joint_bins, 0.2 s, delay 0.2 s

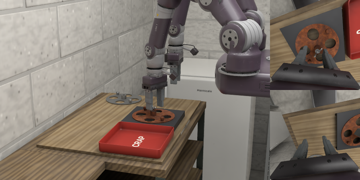R joints 4 24 26 117 0 14 -4, 363 -210 136, -1 0 -100, 0 100 0, 50. L joints -30 40 26 94 -1 20 3, 396 -3 81, -1 1 -100, 47 88 0, 52. Torso joints 852. Base. Camera -52 1535 601, 31 -91 -27, -95 -32 -1

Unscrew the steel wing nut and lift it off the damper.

128 128 128 128 128 128 127 136 119 124 131 134 127 124 139 140 128 128 128 128
